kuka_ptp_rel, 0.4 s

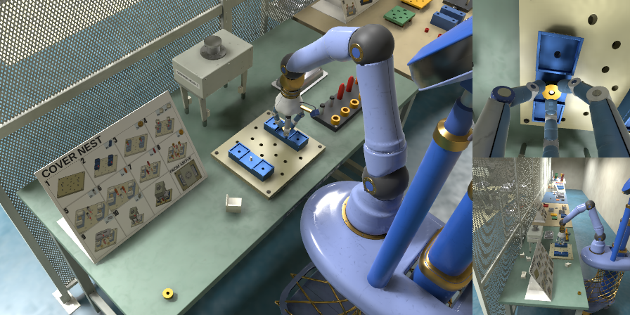R joints 16 21 3 117 -2 42 -80, 444 -94 58, 0 0 -100, 37 93 0, 19, tips 0 -17 146, 16 9 146, -15 8 146. Torso joints 523. Base. Camera -165 778 1146, 45 -47 -76, -72 -69 0

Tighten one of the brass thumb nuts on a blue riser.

PTP_REL {A1 -8.55, A2 0.36, A3 -9.99, A4 -0.19, A5 5.36, A6 0.15, A7 45.21}
GRIP(4.1)
